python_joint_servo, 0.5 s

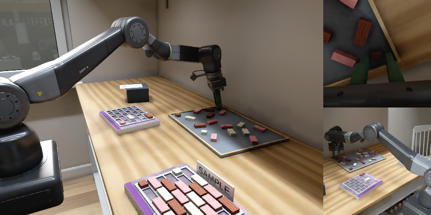R joints -15 75 23 -8 72 -139, 849 110 34, 19 -9 -98, 41 91 0, 28. Torso joints 394. Base. Camera 191 -702 370, 40 86 -32, 90 -43 -2
arm.servo_j([-0.257, 1.317, 0.409, -0.141, 1.255, -2.425])
arm.gripper.move(0.028)
torso.move(0.394)
base.move(0.000, 0.000, 0.000)

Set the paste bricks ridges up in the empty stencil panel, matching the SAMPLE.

arm.servo_j([-0.256, 1.318, 0.427, -0.138, 1.230, -2.422])
arm.gripper.move(0.000)
